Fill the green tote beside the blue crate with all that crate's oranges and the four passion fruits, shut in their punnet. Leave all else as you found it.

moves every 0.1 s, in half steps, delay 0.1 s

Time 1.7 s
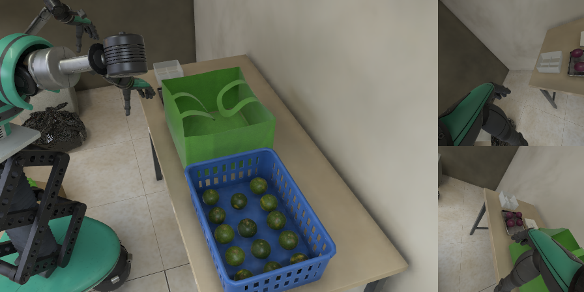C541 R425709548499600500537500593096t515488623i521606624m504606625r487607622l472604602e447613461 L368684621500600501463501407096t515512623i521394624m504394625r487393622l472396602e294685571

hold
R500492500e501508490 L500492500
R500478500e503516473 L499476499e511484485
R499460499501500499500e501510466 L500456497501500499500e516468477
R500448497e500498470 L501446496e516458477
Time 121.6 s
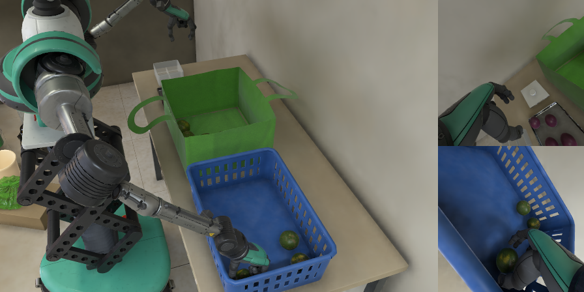C541 R519737393490597478583521552066t515506624i524587625m507588625r490540566l478539559e446626378 L464677620500600500405500470057t515489624i524418626m506417625r490459566l479460559e370672597

hold
Rt500506500i500494500m500494500
Rt500512500i500488500m500489500
Rt500512500i500488500m500488500
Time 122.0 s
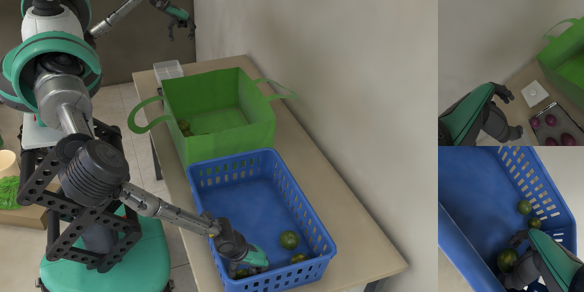C541 R519737393490597478583521552060t515509624i524584625m507585625r490540566l478539559e446627378 L464677620500600500405500470057t515489624i524418626m506417625r490459566l479460559e370672597

Rt500501500i500489500m500489500
Rt500502500i500501500m500500499
Rt500510499i500501500m500499499r500501498l501501498
Rt501520497i499500499m499498498r500500497
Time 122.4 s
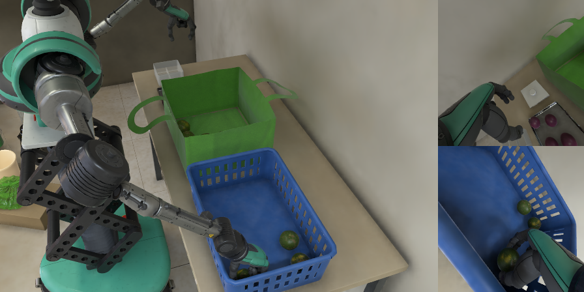C541 R519737393490597478583521552049t515511625i524575625m507577626r490540566l478539559e446627378 L464677620500600500405500470057t515489624i524418626m506417625r490459566l479460559e370672597

Rt501516498i499495499m499494499l501501497
R500488506t501516498i499489499m500488498r500500497
R499468516r500500497l500500498
R497448536r500500497l500500498
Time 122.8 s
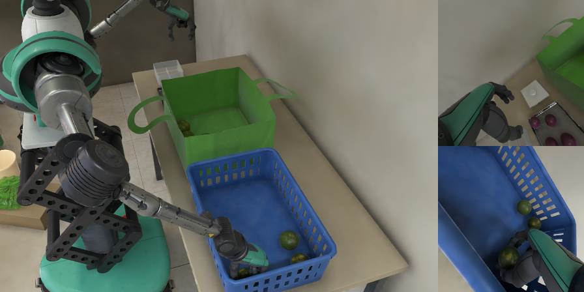C541 R519736393490597478583521552046t516517624i523576625m506579625r490540562l479540556e444625377 L464677620500600500405500470057t515489624i524418626m506417625r490459566l479460559e370672597

R494436563t500517497r500500497l500500498
R494432581
R493436588499500501500i499493499m499491498r500501497l500501498
R491440592
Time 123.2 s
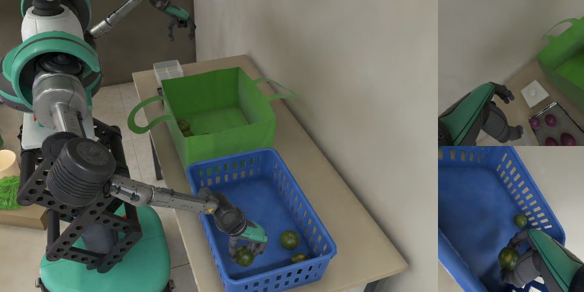C541 R518724405491597477583520553045t515516625i524575625m507578625r490540559l479540554e441623375 L464677620500600500405500470057t515489624i524418626m506417625r490459566l479460559e370672597

R489444595
R487446597t501518497m500491498r499501499l500501498
R489446598
R487446597
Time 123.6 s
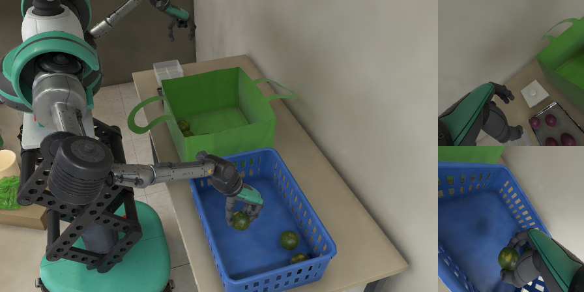C541 R515710427490597477583521552045t515516624i523575626m506578625r490541557l478542552e443622376 L464677620500600500405500470057t515489624i524418626m506417625r490459566l479460559e370672597

R487448597501502501500r500501499
R486448595503504503500
R483448596502506504500e548498528
R480448596503508506500e552494535
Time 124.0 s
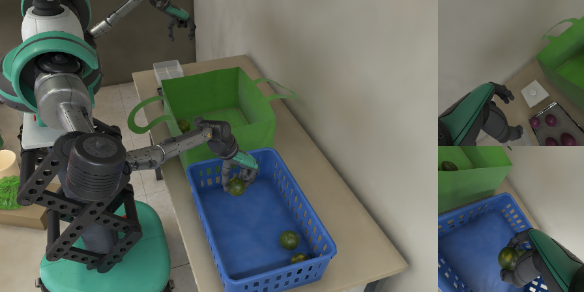C541 R512699448489597478583521551045t515516624i523575626m506578625r490542556l478542551e451622381 L464677620500600500405500470057t515489624i524418626m506417625r490459566l479460559e370672597

R480446596503510506500
R474450596503510506500
R473450595503510506500
R469452593503512506500
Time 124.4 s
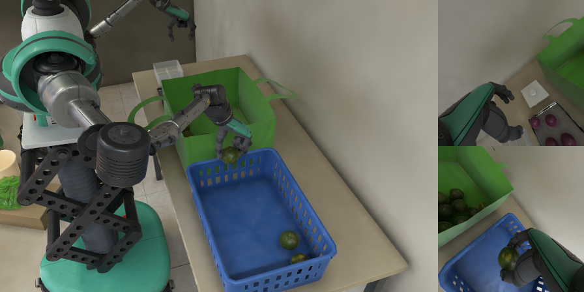C541 R507688468484597481586524545045t515516624i523575626m506578625r490542556l478542551e462622390 L464677620500600500405500470057t515489624i524418626m506417625r490459566l479460559e370672597

R465458595505512507500e557490563
R462470598505512507500e557488571
R459482598502512507500
R459500598502512507500
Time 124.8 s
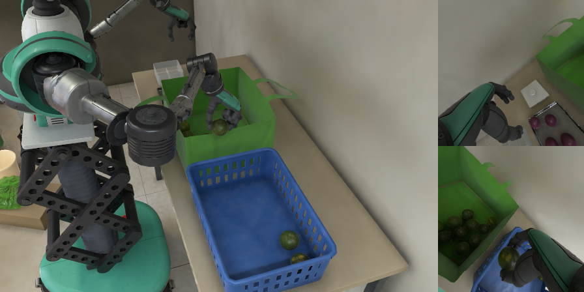C541 R499681489478596485589527538045t515516624i523575626m506578625r490542556l478542551e474620404 L464677620500600500405500470057t515489624i524418626m506417625r490459566l479460559e370672597

R460518599503510506500
R465532598504510504500
R470542595504508504500e528524591
R473554589502508504500e521524590
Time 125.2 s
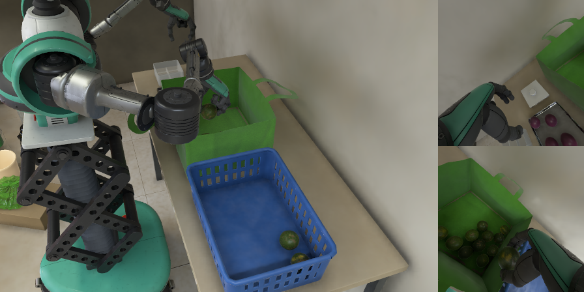C541 R492684507473596488590529532045t515516624i523575626m506578625r490542556l478542551e481623419 L464677620500600500405500470057t515489624i524418626m506417625r490459566l479460559e370672597

R475560586503506503500
R477566585
R479572579
R482578573
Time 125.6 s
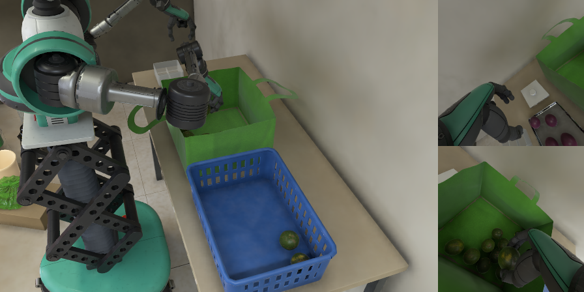C541 R486699528470595490590531529045t515516624i523575626m506578625r490542556l478542551e484633443 L464677620500600500405500470057t515489624i524418626m506417625r490459566l479460559e370672597

R485584567e485540576
R487590559
R489594550
R492594539
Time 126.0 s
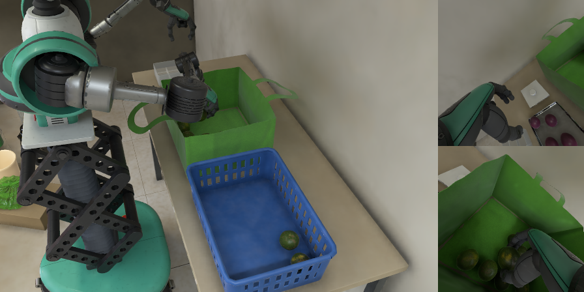C541 R482717542470595490590532529045t515516624i523575626m506578625r490542556l478542551e479642458 L464677620500600500405500470057t515489624i524418626m506417625r490459566l479460559e370672597

R494586527
R498574514t500509499i500496499m500495499e477530531
R500558506t501500500i500499500m500499500
R501536501t500499500i500501500m500501500
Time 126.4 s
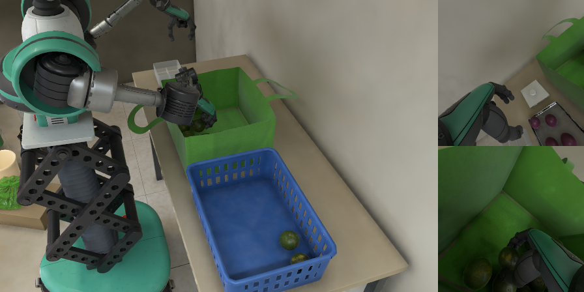C541 R481734548470595490590531529046t515516625i524575625m506578625r490542556l478542551e474649465 L464677620500600500405500470057t515489624i524418626m506417625r490459566l479460559e370672597

R501516499t500499500i500502500m500502500
R501504499499500499500t500499500i500502500m500502500
Rt500498500i500503500m500503500
Rt500495500i500506500m500505500r500500503l500499503
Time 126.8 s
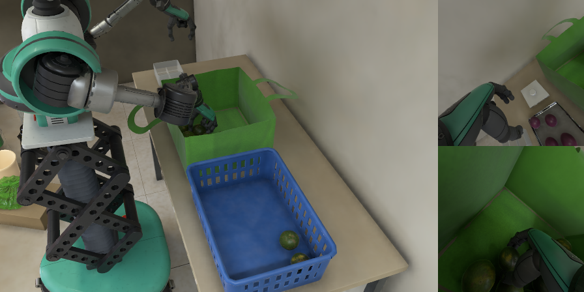C541 R481738548470595490591531529051t515513625i524578626m506581626r490542556l478542551e473651466 L464677620500600500405500470057t515489624i524418626m506417625r490459566l479460559e370672597

Rt500496500m500504500r500499504
Rt500498500m500501500r500497505l501498506
Rr500499506l500499503
Rl500500503
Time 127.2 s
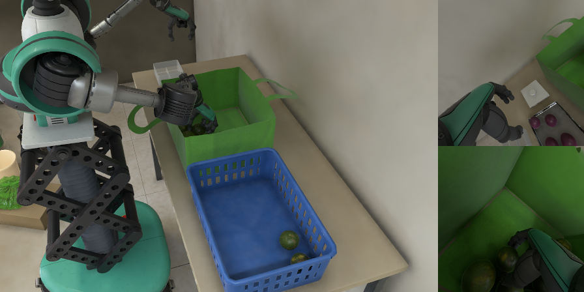C541 R481738548470595490591531529059t515509625i524583626m506584626r490540561l478540555e473651466 L464677620500600500405500470057t515489624i524418626m506417625r490459566l479460559e370672597

R501494499r500501503l500500502
R505468491r500500502
R511436483t500498500i500503500m500503500
R518412468503504497500t500495500i500505500m500505500l500500501
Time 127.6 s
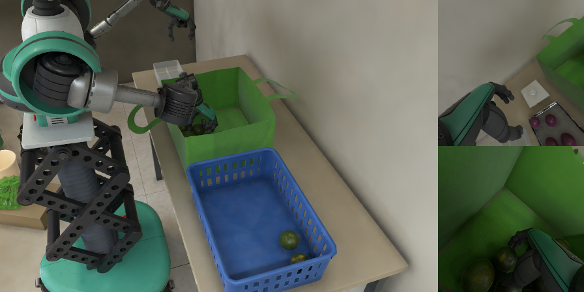C541 R482733547471595490591531529059t515510625i524583626m506584626r490541565l478540558e476648463 L464677620500600500405500470057t515489624i524418626m506417625r490459566l479460559e370672597

R526404456504510493500r500500501e536450440
R532404448504514490500t500497500e531446436
R533406443504518490500l501499501e524450432
R534410436505520488500e518456427
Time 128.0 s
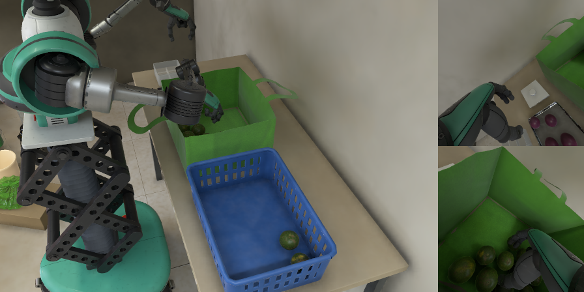C541 R488713538476597495594524522068t515505625i524588626m506588626r490540566l478540559e482637449 L464677620500600500405500470057t515489624i524418626m506417625r490459566l479460559e370672597

R535414432506522484500e512458427
R538418426508524483500e507460425
R541424423508526483500e499464424
R540434418506526484500e492470422
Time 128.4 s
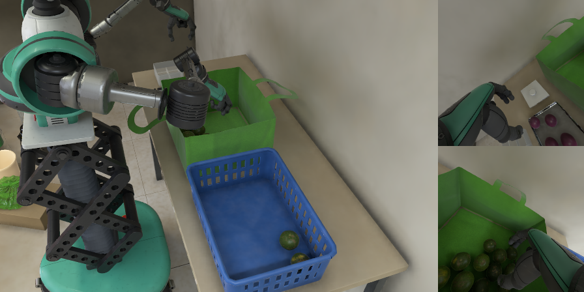C541 R496695523488599504599512507068t515505625i524588626m506588626r490540566l479539560e484629433 L464677620500600500405500470057t515489624i524418626m506417625r490459566l479460559e370672597

R543440412506528481500e487474420
R542458403506528481500e479482416
R544474399506526481500e471488414
R544494396506526481500e464496415
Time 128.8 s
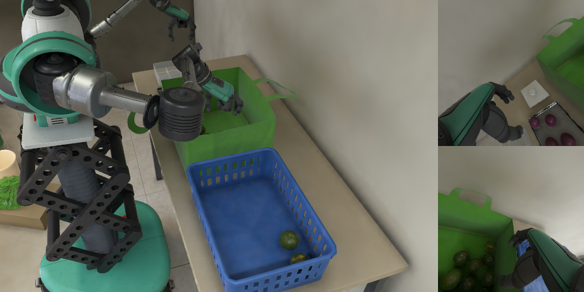C541 R505685507501599510599500490068t515505625i524588626m506588626r490540566l479539560e481625419 L464677620500600500405500470057t515489624i524418626m506417625r490459566l479460559e370672597

R544510396508526483500e458502418
R542524398508524483500e456508427
R542532400506524481500e456508435
R544540405506522484500
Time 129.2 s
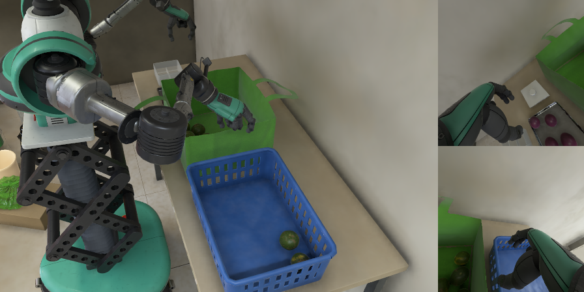C541 R516687482518597515594487469068t515505625i524588626m506588626r490540566l479539560e470626398 L464677620500600500405500470057t515489624i524418626m506417625r490459566l479460559e370672597

R545544406504518487500
R548546406504514490500
R550544407502512491500
R551544409503508494500
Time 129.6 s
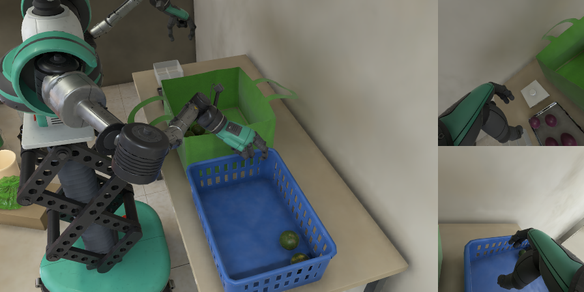C541 R525695465528595515589481458068t515505625i524588626m506588626r490540566l479539560e463627391 L464677620500600500405500470057t515489624i524418626m506417625r490459566l479460559e370672597

R553544410e475494477
R556544410
R558542413
R557546414
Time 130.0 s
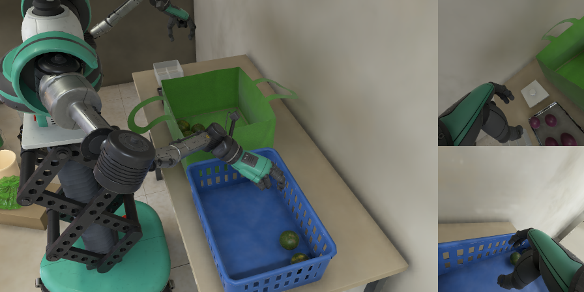C541 R538706443530594516587480455068t515505625i524588626m506588626r490540566l479539560e457627385 L464677620500600500405500470057t515489624i524418626m506417625r490459566l479460559e370672597

R556550418
R552560426499500499500
R544568437
R527548462
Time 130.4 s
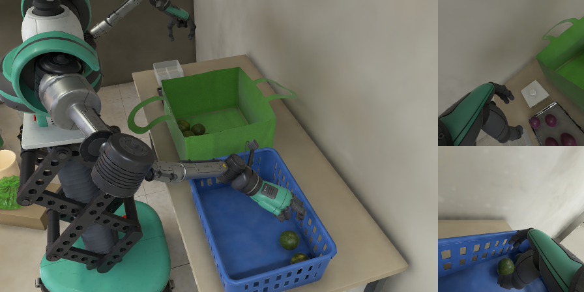C541 R550718426530594515587479455068t515505625i524588626m506588626r490540566l479539560e458631387 L464677620500600500405500470057t515489624i524418626m506417625r490459566l479460559e370672597

R511518488
hold
hold
hold
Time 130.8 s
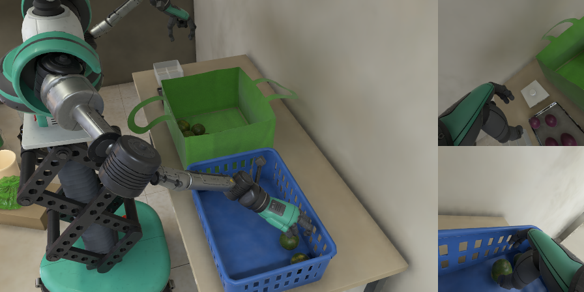C541 R552722423530594515587479455068t515505625i524588626m506588626r490540566l479539560e459632388 L464677620500600500405500470057t515489624i524418626m506417625r490459566l479460559e370672597

hold
R499540499e515512516
R497576497
R499574499
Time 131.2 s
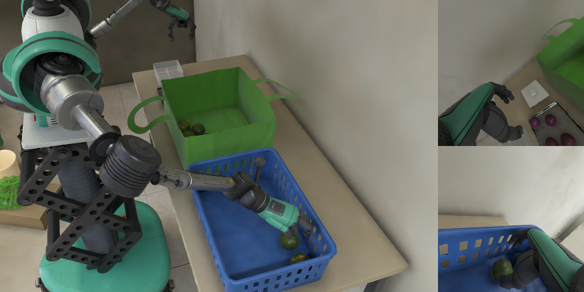C541 R552728423530594515587479455068t515505625i524588626m506588626r490540566l479539560e462635392 L464677620500600500405500470057t515489624i524418626m506417625r490459566l479460559e370672597

R499552499
R500526500
hold
hold
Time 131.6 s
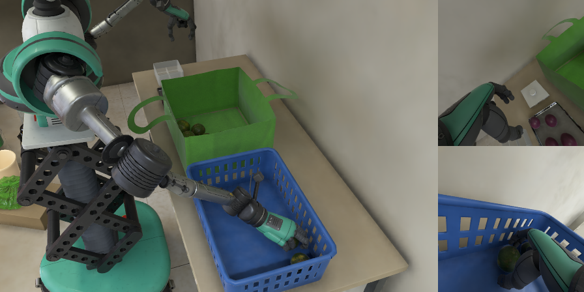C541 R552738423530594515587479455068t515505625i524588626m506588626r490540566l479539560e463639395 L464677620500600500405500470057t515489624i524418626m506417625r490459566l479460559e370672597

Rt500502500i500498500m500497500
Rt500507500i500492500m500492500
Rt500511500i500489500m500488500
Rt500511500i500489500m500488500
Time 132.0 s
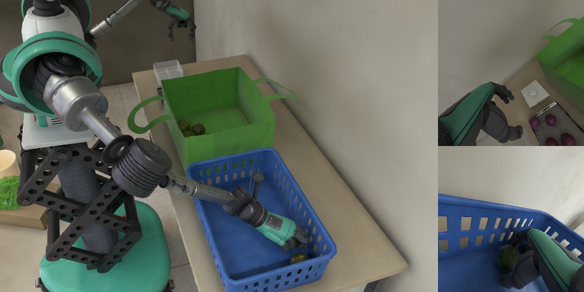C541 R552738423531594515587479455060t515509625i524583626m506583626r490540566l479539560e463639395 L464677620500600500405500470057t515489624i524418626m506417625r490459566l479460559e370672597

Rt500509500i500495500m500499500
Rt500499500i500499500m500499500
Rt500506499i500498499m500496498r500500499l500500499
Rt501512498i499493499m500491498r500500497l500500497
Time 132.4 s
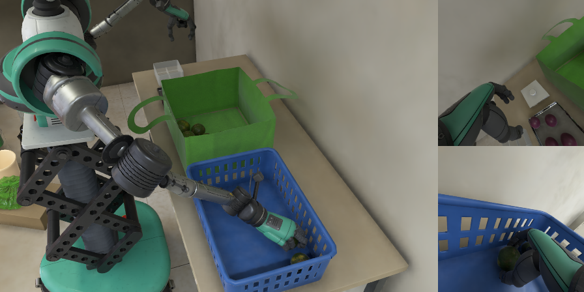C541 R552738423531594515587479455051t515512625i524578626m506580626r490540566l479539560e463639395 L464677620500600500405500470057t515489624i524418626m506417625r490459566l479460559e370672597

R497496500t501517498i499492499m500491498l501500497
R495474506499496501500t501517498r500500497
R489450515499494501500t501519497i499491499m500490498r500500497l501501498
R476430529497488503500l500500498
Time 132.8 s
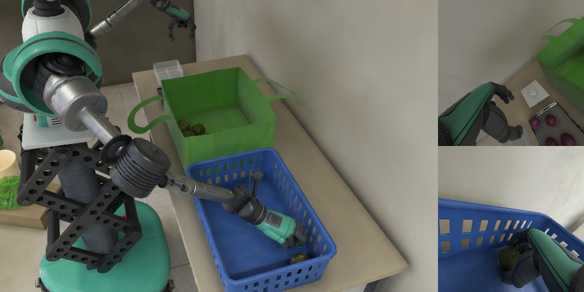C541 R551733424530594515588479457047t516514624i524576625m506577625r490540562l479539556e462636392 L464677620500600500405500470057t515489624i524418626m506417625r490459566l479460559e370672597

R462418547496482504500r500500497l500500498
R456416560493478505500r500500497l500500498
R453422569493476505500e481462477
R455428576493474507500r500501497l500501498
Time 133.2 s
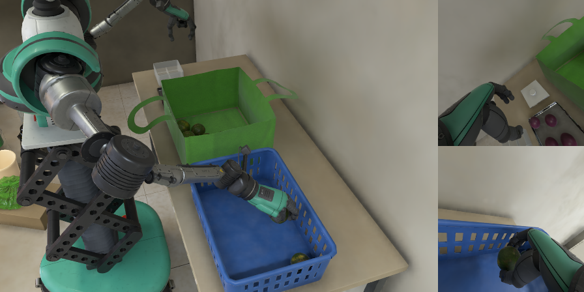C541 R543718434525596515593480469047t516515624i524576625m506577625r490540559l479540554e457630386 L464677620500600500405500470057t515489624i524418626m506417625r490459566l479460559e370672597

R458430581492472509500
R460432585492468509500
R466432588492466509500r499501499l500501499
R473436592492466509500
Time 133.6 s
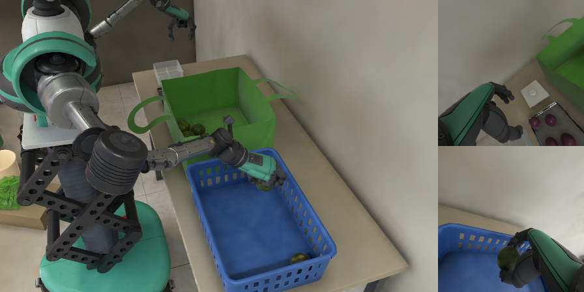C541 R533701453516598513599485494047t516515624i524576625m506577625r490541557l479541552e455624384 L464677620500600500405500470057t515489624i524418626m506417625r490459566l479460559e370672597

R479438597490466507500
R482442600490466507500t500517498r500501499l500501499
R485444603492464509500e547478543
R488450605491464510500e555472556
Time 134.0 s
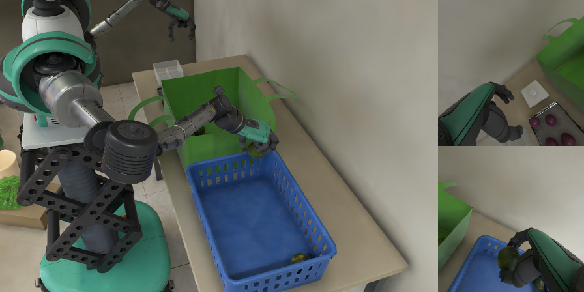C541 R529690471509599510598490516047t516514625i523576625m506577625r490542556l478542551e461622388 L464677620500600500405500470057t515489624i524418626m506417625r490459566l479460559e370672597

R491454608490464507500
R489464609490464507500
R488474611490464507500
R485486614490464507500e549484586
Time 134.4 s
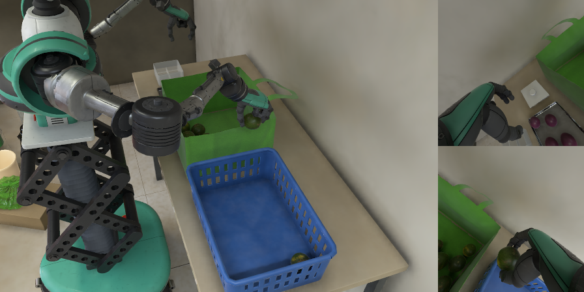C541 R526682494501600503591498542047t515514625i523575625m506577625r490542556l478542551e472617401 L464677620500600500405500470057t515489624i524418626m506417625r490459566l479460559e370672597

R482502611492464509500e544490592
R479528603492466509500e535506592
R479554592492468506500e526520587
R480580572492468506500e519534580
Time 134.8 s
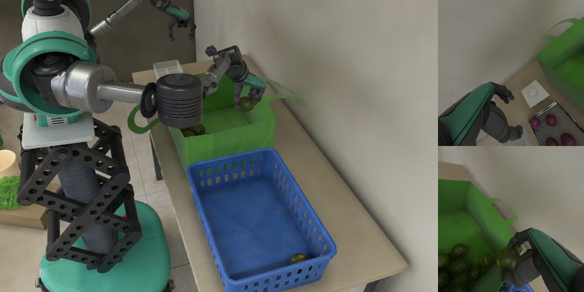C541 R521687519494600494574508566047t515514625i523575625m506577625r490542556l478542551e483617425 L464677620500600500405500470057t515489624i524418626m506417625r490459566l479460559e370672597

R484598553492470506500e511546567
R489606539495472506500e505552559
R491612527495474506500e500556554
R495614517493476505500t500518497i500492499r500501500e494560551
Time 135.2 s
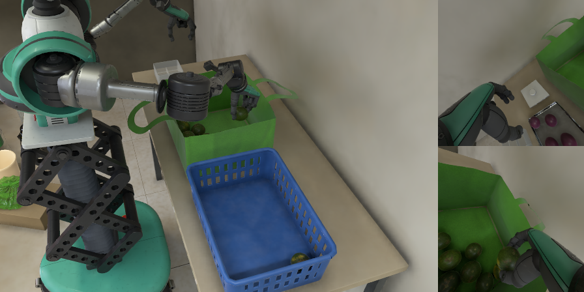C541 R518708528491599487558516580047t515514625i523575625m506577625r490542556l478542551e485627439 L464677620500600500405500470057t515489624i524418626m506417625r490459566l479460559e370672597

R496614510494480503500e488562549
R499606504497484503500e485560540
R499594501499488501500t500514498i499494499m500493499
R499576499497492500500t500505500i500498500m500498500
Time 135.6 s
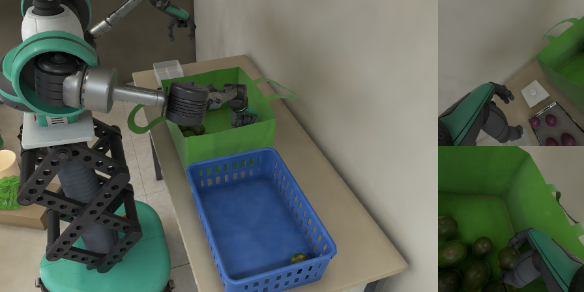C541 R518731531490598482546521586047t515514625i524576625m507577625r490543556l478542551e482640449 L464677620500600500405500470057t515489624i524418626m506417625r490459566l479460559e370672597

R500554497t500499500i500501500m500501500
R500528497t500499500i500501500
Rt500498500i500502500m500501500
R501500499t500498500i500502500m500502500
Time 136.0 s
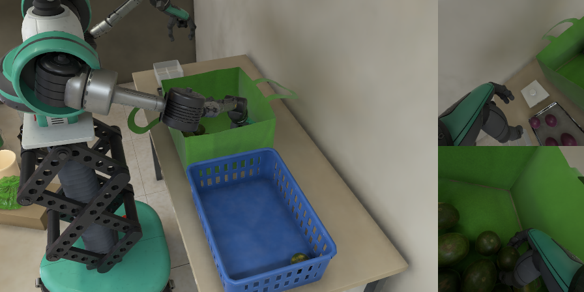C541 R518738530490598481545521587051t515512625i524577626m507578626r490543556l478542551e480645452 L464677620500600500405500470057t515489624i524418626m506417625r490459566l479460559e370672597

Rt500495500i500507500m500506500r500499501l500499501
Rt500494500i499508500m500508500r500500503
Rt500497500r500499504l501498505
R500492500r500499503l501499503
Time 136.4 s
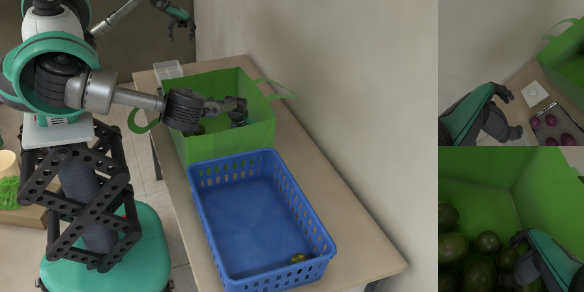C541 R518738530490598481545521587064t515506625i524585626m507586626r490542559l478541552e480645452 L464677620500600500405500470057t515489624i524418626m506417625r490459566l479460559e370672597

R500464500r500498506l501499506
R500430500t500499500i500501500l500499504
R500404497501500499500t500499500r500499505l500499504e521440468
R500392497501500496500i500501500r500500502
